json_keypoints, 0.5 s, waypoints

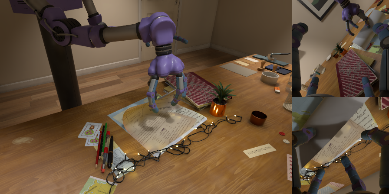R 781 -343 116, 23 -13 -96, 83 -49 26, 85, tips 0 -89 179, 79 0 179, 0 15 179, -80 0 179. L 677 65 223, 53 -85 -7, -85 -53 -2, 195, tips 0 110 179, 110 0 179, 0 -110 179, -110 0 179. Camera 864 -955 505, -24 82 -52, 96 29 2
{"right": {"points": [753.7, -327.2, 231.9, 737.4, -317.7, 102.3, 824.7, -368.8, 130.0], "thumb": [0.0, -89.5, 178.6], "index": [79.3, -0.2, 179.0], "middle": [0.0, 15.0, 179.3], "ring": [-79.6, -0.1, 179.0]}, "left": {"points": [613.6, 166.5, 231.4, 585.5, 8.1, 221.0, 768.4, 121.8, 225.0], "thumb": [0.0, 109.8, 178.8], "index": [109.9, 0.0, 178.8], "middle": [0.0, -109.9, 178.8], "ring": [-109.9, 0.0, 178.8]}}

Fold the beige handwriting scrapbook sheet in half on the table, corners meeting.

{"right": {"points": [783.9, -346.0, 228.0, 786.7, -347.1, 97.0, 868.7, -395.7, 141.3], "thumb": [0.0, -90.1, 179.5], "index": [79.7, -0.2, 179.0], "middle": [0.0, 15.2, 179.5], "ring": [-79.4, -0.1, 179.0]}, "left": {"points": [613.5, 166.4, 231.5, 585.5, 7.9, 221.0, 768.3, 121.8, 225.1]}}
